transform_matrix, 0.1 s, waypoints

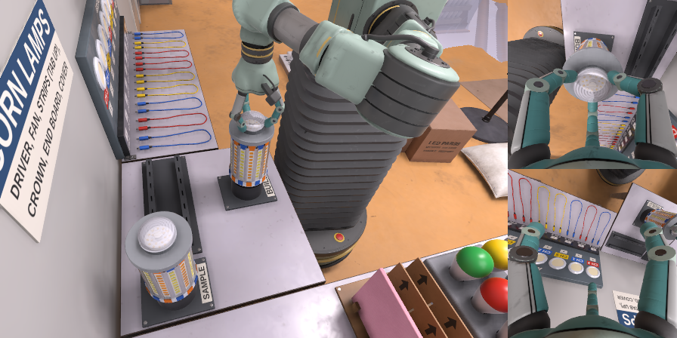R 521 -22 1239, 0 0 -100, 0 100 0, 142, tips 0 -82 147, 71 41 147, -71 41 147. L 377 297 1021, -1 1 -100, 70 72 0, 51, tips 0 33 146, 29 -16 146, -30 -17 146. Base. Camera 450 822 1449, -11 -66 -75, -99 9 7
right matrix: -1.000 0.000 -0.002 0.521 0.000 1.000 -0.001 -0.022 0.002 -0.001 -1.000 1.239; gripper: 0.142; thumb: 0.000 -0.082 0.147; index: 0.071 0.041 0.147; middle: -0.071 0.041 0.147
left matrix: -0.715 0.699 -0.012 0.377 0.699 0.715 0.012 0.297 0.017 0.000 -1.000 1.021; gripper: 0.051; thumb: 0.000 0.033 0.146; index: 0.029 -0.016 0.146; middle: -0.030 -0.017 0.146
base: 0.000 0.000 0.000

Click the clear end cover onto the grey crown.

right matrix: -1.000 0.000 -0.001 0.521 0.000 1.000 0.000 -0.022 0.001 0.000 -1.000 1.239
left matrix: -0.715 0.699 -0.009 0.377 0.699 0.715 0.010 0.297 0.013 0.000 -1.000 1.021; gripper: 0.036; thumb: 0.000 0.012 0.138; index: 0.004 -0.001 0.134; middle: -0.003 -0.002 0.134
base: 0.001 0.000 -0.001
